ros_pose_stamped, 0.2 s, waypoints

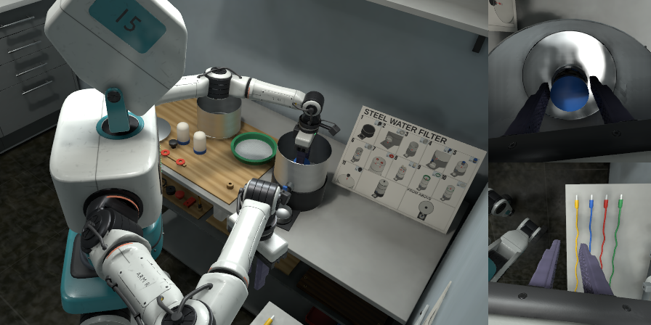R 332 -254 274, 0 0 -100, 54 -84 0, 32. L 610 250 124, 0 0 -100, -54 -84 0, 68. Base. Camera 170 -800 1119, 17 73 -66, 98 -18 5
right_pose: {position: {x: 0.3320, y: -0.2537, z: 0.2735}, orientation: {x: 0.959, y: 0.283, z: -0.001, w: 0.002}}
right_gripper: {position: 0.0323}
left_pose: {position: {x: 0.6103, y: 0.2500, z: 0.1236}, orientation: {x: 0.960, y: -0.280, z: -0.001, w: 0.002}}
left_gripper: {position: 0.0676}
base: {forward: 0.0000, left: 0.0000, turn_left: 0.000}

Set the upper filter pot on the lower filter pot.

left_pose: {position: {x: 0.6103, y: 0.2500, z: 0.1411}, orientation: {x: 0.960, y: -0.280, z: -0.001, w: 0.001}}
base: {forward: 0.0001, left: 0.0000, turn_left: 0.000}
